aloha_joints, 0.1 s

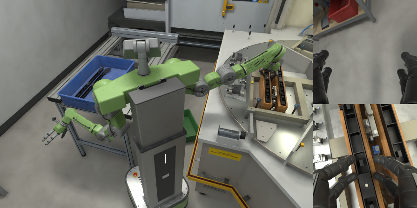R joints 106 73 26 20 64 -123 91, -25 -877 1048, 25 -39 -89, -84 -54 0, 32, tips 18 -24 146, 18 24 146, -18 24 146, -18 -23 145. L joints 35 -11 42 74 119 90 -116, 416 596 724, 6 70 -71, 60 -59 -54, 126, tips 18 74 147, 18 -74 147, -18 -74 147, -18 74 147. Torso joints 561. Camera -792 308 1918, 67 -30 -68, -44 -90 -4
[0.607, -0.188, 0.730, 1.299, 2.082, 1.576, -2.032, 1.00, 0.018, 0.074, 0.147, 0.018, -0.074, 0.147, -0.018, -0.074, 0.147, -0.018, 0.074, 0.147, 1.855, 1.268, 0.450, 0.350, 1.108, -2.145, 1.581, 0.25, 0.018, -0.024, 0.146, 0.018, 0.024, 0.146, -0.018, 0.024, 0.146, -0.018, -0.023, 0.145, 0.561]

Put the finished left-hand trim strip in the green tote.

[0.606, -0.189, 0.731, 1.300, 2.081, 1.578, -2.034, 1.00, 0.018, 0.074, 0.147, 0.018, -0.074, 0.147, -0.018, -0.074, 0.147, -0.018, 0.074, 0.147, 1.854, 1.281, 0.445, 0.340, 1.105, -2.148, 1.580, 0.26, 0.018, -0.024, 0.146, 0.018, 0.024, 0.147, -0.018, 0.024, 0.147, -0.018, -0.024, 0.147, 0.560]
